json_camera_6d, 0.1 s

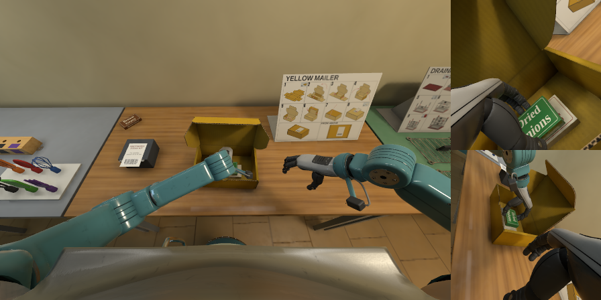R 240 92 497, -1 57 82, -71 -58 40, 71, tips 15 4 125, 21 90 125, 4 89 126. L 6 67 625, 0 57 82, -5 82 -57, 55, tips 16 -9 124, 21 -79 126, 4 -79 126. Base. Head 0 55. Camera 593, 0 -58 -82
{"right": {"position": [0.240, 0.092, 0.497], "rotation": [-0.702, 0.581, -0.413, -0.712, -0.577, 0.399], "gripper": 0.071, "thumb": [0.015, 0.004, 0.125], "index": [0.021, 0.090, 0.125], "middle": [0.004, 0.089, 0.126]}, "left": {"position": [0.006, 0.067, 0.625], "rotation": [0.999, 0.036, -0.030, -0.047, 0.819, -0.572], "gripper": 0.055, "thumb": [0.016, -0.009, 0.124], "index": [0.021, -0.079, 0.126], "middle": [0.004, -0.079, 0.126]}, "base": [0.000, 0.000, 0.000], "head": [-0.001, 0.956]}

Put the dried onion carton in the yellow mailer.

{"right": {"position": [0.240, 0.092, 0.497], "rotation": [-0.702, 0.581, -0.413, -0.712, -0.577, 0.399], "gripper": 0.072, "thumb": [0.015, 0.003, 0.125], "index": [0.021, 0.090, 0.125], "middle": [0.004, 0.090, 0.126]}, "left": {"position": [0.006, 0.067, 0.625], "rotation": [0.999, 0.036, -0.030, -0.046, 0.819, -0.572], "gripper": 0.063, "thumb": [0.016, -0.004, 0.124], "index": [0.020, -0.085, 0.126], "middle": [0.004, -0.085, 0.125]}, "base": [0.000, 0.000, 0.000], "head": [-0.002, 0.956]}
